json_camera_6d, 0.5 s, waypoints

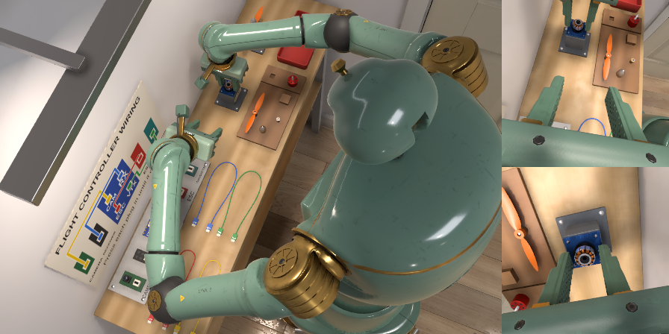R -59 -222 1532, 9 35 93, -92 -33 21, 32. L -106 -92 1394, 33 -37 87, 92 34 -20, 50. Base. Camera 1427, -7 -34 -94
{"right": {"position": [-0.059, -0.222, 1.532], "rotation": [-0.382, 0.877, -0.293, -0.920, -0.331, 0.209], "gripper": 0.032}, "left": {"position": [-0.106, -0.092, 1.394], "rotation": [0.227, -0.865, -0.449, 0.917, 0.344, -0.200], "gripper": 0.050}, "base": [0.000, 0.000, 0.000]}

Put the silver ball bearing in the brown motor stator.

{"right": {"position": [-0.027, -0.211, 1.505], "rotation": [-0.395, 0.873, -0.286, -0.914, -0.344, 0.214], "gripper": 0.032}, "left": {"position": [-0.106, -0.092, 1.394], "rotation": [0.227, -0.864, -0.449, 0.918, 0.344, -0.199], "gripper": 0.050}, "base": [0.000, 0.000, 0.000]}
